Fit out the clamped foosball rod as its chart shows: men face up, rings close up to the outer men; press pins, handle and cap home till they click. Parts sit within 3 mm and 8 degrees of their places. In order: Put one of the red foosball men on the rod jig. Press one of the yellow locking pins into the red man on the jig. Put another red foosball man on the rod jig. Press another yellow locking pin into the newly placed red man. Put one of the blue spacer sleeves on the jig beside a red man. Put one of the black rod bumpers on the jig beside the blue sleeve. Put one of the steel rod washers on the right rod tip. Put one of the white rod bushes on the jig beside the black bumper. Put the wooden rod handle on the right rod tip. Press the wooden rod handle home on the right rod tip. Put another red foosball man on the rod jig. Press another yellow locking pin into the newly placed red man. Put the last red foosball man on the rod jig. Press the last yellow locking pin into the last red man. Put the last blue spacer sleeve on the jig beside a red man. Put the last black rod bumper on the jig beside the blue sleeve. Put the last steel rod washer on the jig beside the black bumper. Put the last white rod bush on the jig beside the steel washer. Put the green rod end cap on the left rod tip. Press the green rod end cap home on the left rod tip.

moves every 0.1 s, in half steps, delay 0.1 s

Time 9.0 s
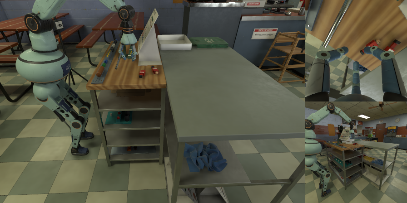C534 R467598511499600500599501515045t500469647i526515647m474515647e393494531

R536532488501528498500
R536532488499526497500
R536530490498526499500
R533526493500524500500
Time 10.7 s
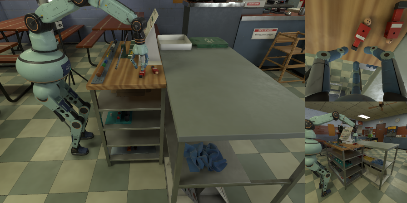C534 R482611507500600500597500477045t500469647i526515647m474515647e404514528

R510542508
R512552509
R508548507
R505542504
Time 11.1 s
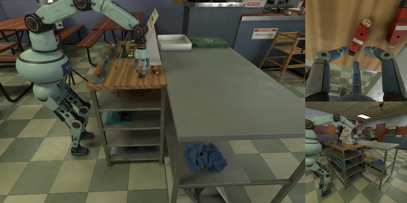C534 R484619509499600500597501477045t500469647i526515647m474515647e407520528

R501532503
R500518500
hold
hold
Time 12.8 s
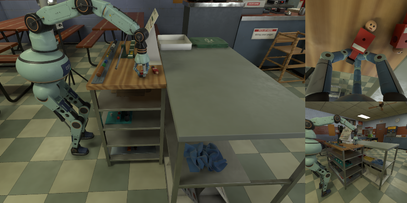C534 R484625509500600500597500477011t500479646i505508640m494508641e408524528

hold
R498476495498492499500i489489491
R495454485498482499500
R487452467498462499500
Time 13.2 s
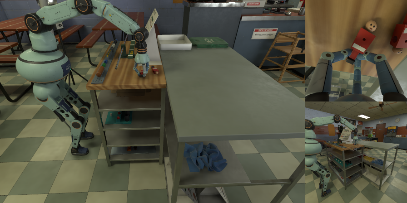C534 R484622508500600500598500481011t500479646i505508641m494509641e407520528

R480466450496442499500
R479472441496434499500
R479474441496432499500
R476474444496430500500
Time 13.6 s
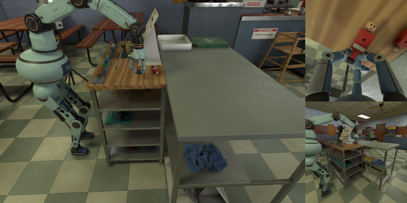C534 R480614497502600498597499524011t500479646i505508641m494509641e403514523

R473478452496432500500
R470480461494432500500
R466482470493432502500
R461486484495432502500
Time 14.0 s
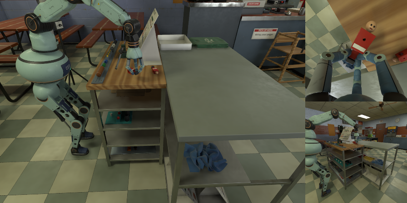C534 R474609487504600495571501570011t500479646i505508641m494509641e398507520

R457490495495432502500
R451492505492432504500
R448494515492434504500
R453498519494442504500
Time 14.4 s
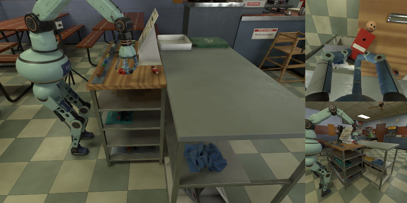C534 R464607486505600492527506596011t500479646i505508641m494509641e392497522

R459500519495454502500
R476500512497476501500
R494498504499492502500
hold
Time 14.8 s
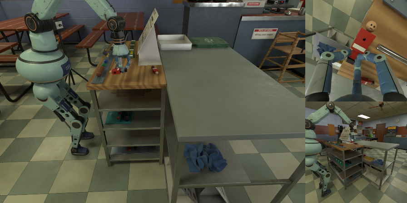C534 R457607490506599491500509600011t500479646i505508641m494509641e389492524

hold
hold
hold
hold
R499500515497502501500
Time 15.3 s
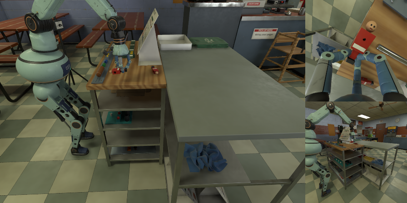C534 R457607490505599491499509600011t500479646i505508641m494509641e389492524

R498500527
R498498527
R499500521
R500500517
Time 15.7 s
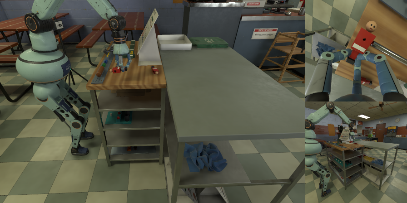C534 R457607494505599489500511599011t500479646i505508641m494509641e389491527

R499500515
R498500510m512488490
R497500508
hold
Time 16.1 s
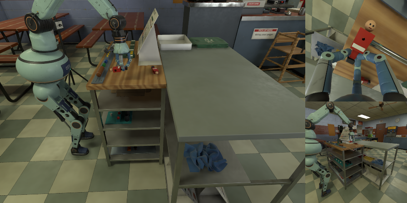C534 R457607497505599490500510599011t500479646i505508641m494508641e389490527

hold
hold
R499500525498502499500
R497500554
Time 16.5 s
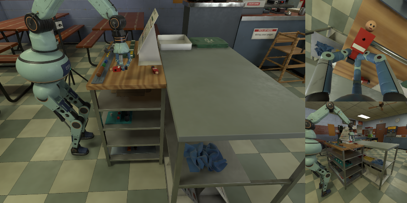C534 R457607499505599489501511599011t500479646i505508641m494508641e389490529

R496500580498502499500
R496500592498502499500
R494500598499502497500
R494500598
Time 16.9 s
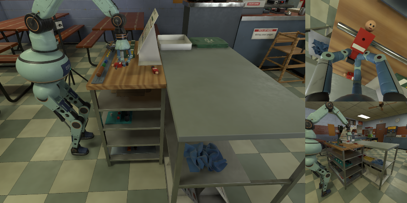C534 R456607518506599487502513599011t500479646i505508641m494508641e388486538

R495500599500502500500
R495500599
R495500594
R494500590
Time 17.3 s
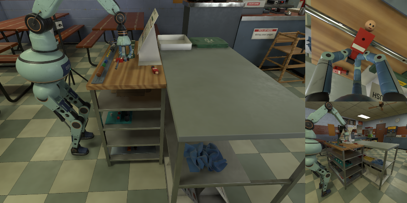C534 R455607540506599487503513599011t500479646i505508641m495508641e387485548

R495500571
R496500550
R497500525
hold
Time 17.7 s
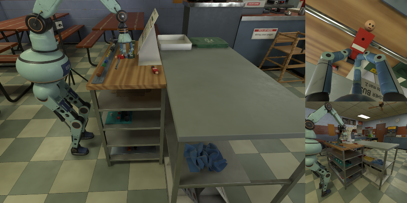C534 R455607552506599487503513599011t500479646i505508641m495508641e387485553

hold
hold
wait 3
R498500527
R498500557500502500500
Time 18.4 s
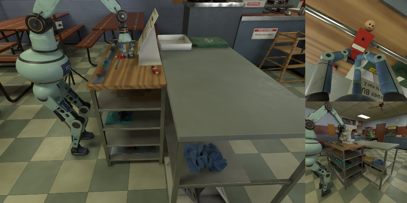C534 R455607552506599487503513599011t500479646i505508641m494508641e387485553

R496500580500504500500
R496500592500504500500
R496500597
R495500594
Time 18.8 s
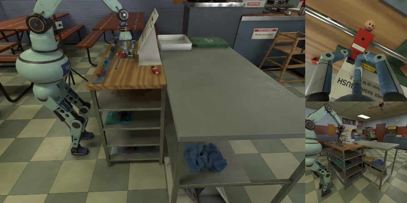C534 R454606571506599487505513599011t500479646i505508641m495508641e387486564

R496500575
R496500550
R499500525
R499500508
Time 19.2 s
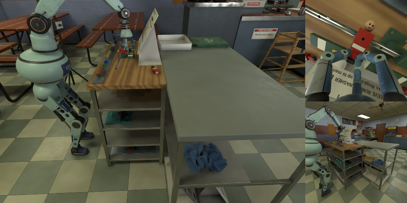C534 R453606585506599487505513599011t500479646i505508641m495508641e387488569

hold
hold
hold
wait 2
R500502513500500504500
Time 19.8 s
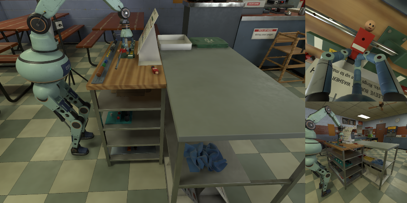C534 R453606586506599487505513599011t500479646i505508641m495508641e387488569

R498504527499500508500
R501504532499500508500
R499504532499500508500
R500502523500500506500
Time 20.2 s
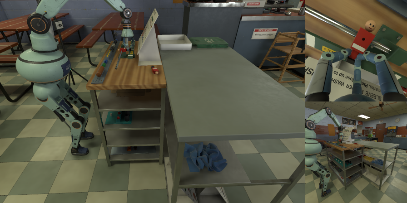C534 R453607592500599487504513599011t500479646i505508641m495508641e389492573

R500502517
hold
hold
hold
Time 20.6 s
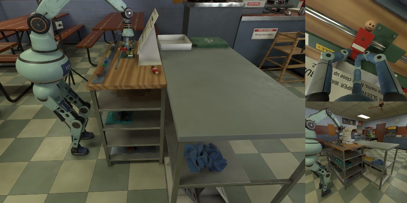C534 R453607594499599487503513599011t500479646i505508641m495508641e390493574

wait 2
R502500501t500511496i494494496m506494496
R504500501t500499500i499500500m501500500
Rt500498500i502501500m498501500
R506502500t500496499i503502500m496502500
R508500501t500493500i509505502m489505502
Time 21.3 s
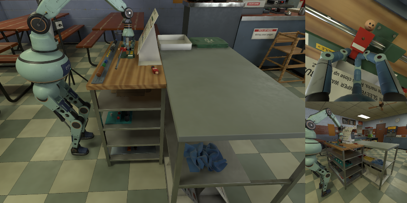C534 R453607594499599487503513599013t500477647i507508641m495509641e390493574

R509496499t500492500i512505504m484505505
R509488499t500492500i513505504m481507506
R504480500t500498500i510503503m481505505
R497466501t500502500i506502502
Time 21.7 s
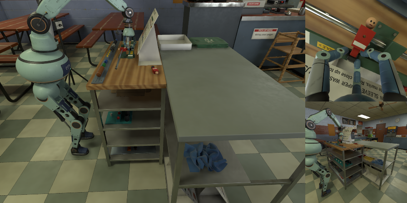C534 R455606594499599487504513599038t500468646i520513645m479515645e390493573

R487456500t500505500i499498501m501497501
R453468493503510499500t500510500i498498501m509495500
R421484488505520498500t500504501m511495500
R402492483507524498500t500504500i497498500m506497499
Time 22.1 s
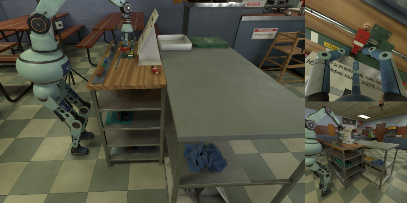C534 R448598593499599488509512599034t500475646i521513646m477513647e382484571

R396496483507526498500t500502499i497498499m504498498
R397510483507528498500t500510497i488493495m511494495
R401526485509530499500t500503499i496497498m505497498
R414544485509528499500t500509496i488493494m513493494
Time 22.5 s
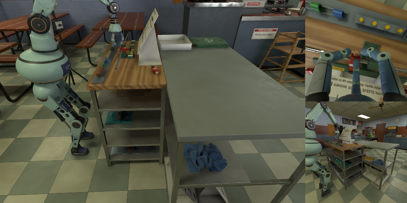C534 R425599590500600494529505596019t500481645i514509644m486508644e370473566

R430556487506524500500t500497502i505503503m495503503
R450552492504520501500
R470538495504514501500
R484522498
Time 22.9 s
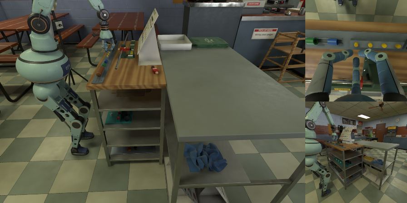C534 R411610588500600499545501589021t500480646i516509646m485509646e371474566

Rt500499500
R500500500500500500500
hold
R500500500
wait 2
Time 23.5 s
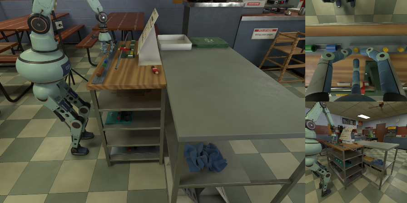C534 R410612588500600500547500588025t500479646i518510647m482510647e371474567

hold
R500516500
R502530501
R502530501
R500522500
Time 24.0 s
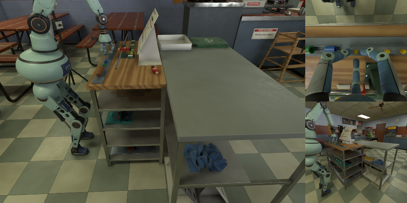C534 R410616588500600500547500589025t500479646i518510647m482510647e374477568

R500514500
hold
Rt500504500i497498500m504497500
hold
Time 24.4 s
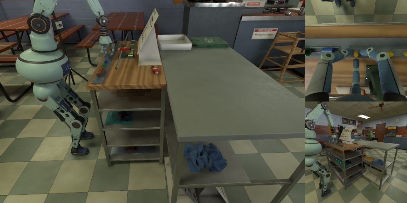C534 R410618588500600500546500589025t500479646i518510646m482510647e375477568

Rm505497500
Rt500504501i497498501m505497500
Ri497498501m505497500
Rt500504501i497498501m505497500
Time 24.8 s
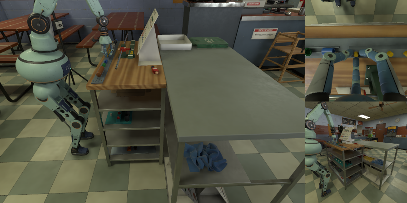C534 R410618588500600500546500589015t500484647i514508646m488507647e375477568

R500506500t500505500i496497500m505497500
Rt500506500i495497500m501500500
Rt500502499i499499499m503498498
Rt500504497i494497496m508495495
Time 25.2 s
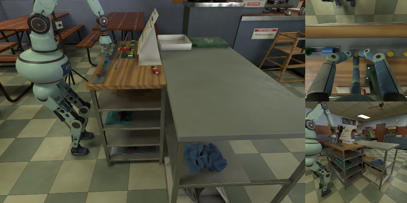C534 R410618588500600500546500589009t500487648i512507647m489506648e375477568

Rt500507495i490494493m513492492
Rt500510495i488492493m516491491
Rt500509496
hold
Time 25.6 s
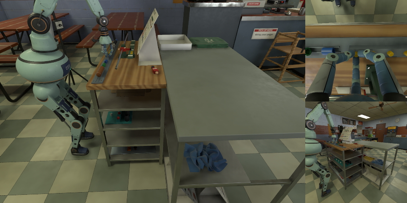C534 R410618588500600500546500589007t500488646i510507646m490505647e375477568

Rm514492491
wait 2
R500478500
R508450503
R531430507
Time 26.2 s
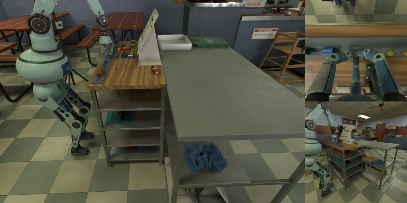C534 R411615588500600500547500588007t500488646i511506646m491505646e372475567

R555422512
R567424514
R574430514m513494493
R581450511
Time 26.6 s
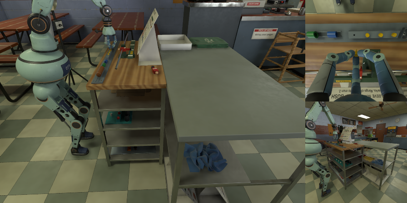C534 R421600590500600500547500588007t500488646i511506646m491504646e368472565

R585476508
R573498506
R552508504
R525508501501500498500
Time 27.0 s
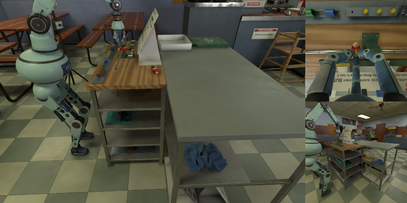C534 R438593592499600499547501588007t500488646i511506646m492505647e375476565

hold
R500500500
hold
hold
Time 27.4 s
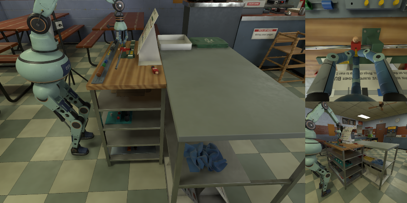C534 R441594592500600500547500588007t500488646i511506646m492505647e377478566

hold
hold
R503508499502500501500
R505518498
R505520498502500501500
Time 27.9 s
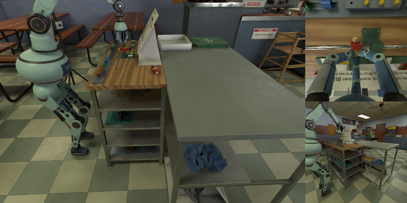C534 R442596592500600500547500588007t500488646i511506646m492505647e378479566

R503518499
R500516500
R498516499
hold
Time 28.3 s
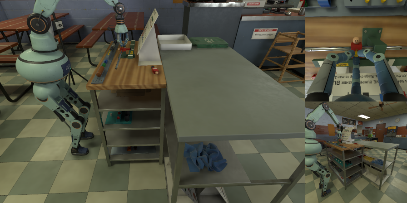C534 R442599592500600501547499588007t500488646i511506646m492505647e380480566

R500506500
hold
hold
Rt500505498i494496497m506496497
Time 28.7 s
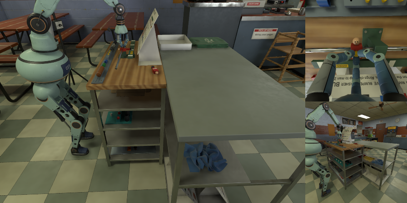C534 R442600592500600501547499588007t500488646i511506646m492505647e380481566

Rt500501500i499500500m501500500
Rt500498500i502501500m498501500
Rt500496500i503502500m497502500
hold
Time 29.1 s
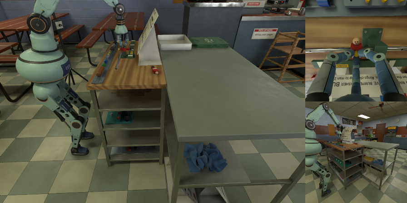C534 R442600592500600501547499588010t500486647i513507646m490506647e380481566

Rt500498500
Ri500499500m497502500
R500500500i499500500
R500498500i500500501
R500494500
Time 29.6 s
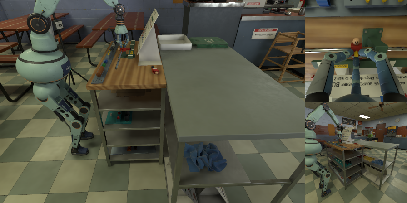C534 R442600592500600501547499588016t500484646i514508646m487508647e380481566

R500488500
R499486502498500499500
R497488501t500505500i495497499m505497499
R497492501
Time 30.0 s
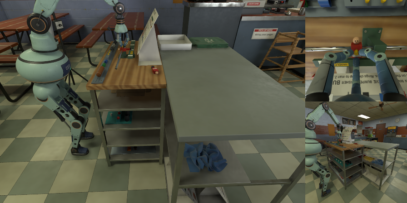C534 R442598592500600500547500588016t500484646i514508647m486508647e378479566

Rt500505500i495497500m505497500
Rt500505500i496498500m504498500
Rt500505500i496498500m504498500
Rt500505500i495497500m504497500
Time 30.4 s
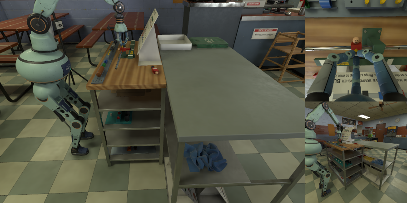C534 R441597592500600500547500588005t500490647i509505647m491505647e378479566

R500504500i497498500m503498500
R500510500t500504498i494497497m505496497
R500514500t500505497i494496496m506496496
R500518500t500507497i491495495m509495495
